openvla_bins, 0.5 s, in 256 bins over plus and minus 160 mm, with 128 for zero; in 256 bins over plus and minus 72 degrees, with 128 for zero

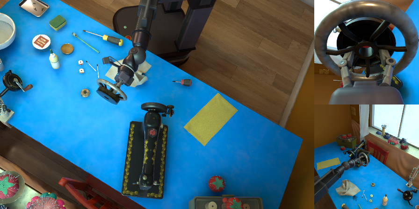R -181 -38 1118, -51 82 -25, -45 0 89, 44. Camera 1250, 14 -38 -92

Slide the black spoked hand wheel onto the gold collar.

235 114 131 125 103 102 127
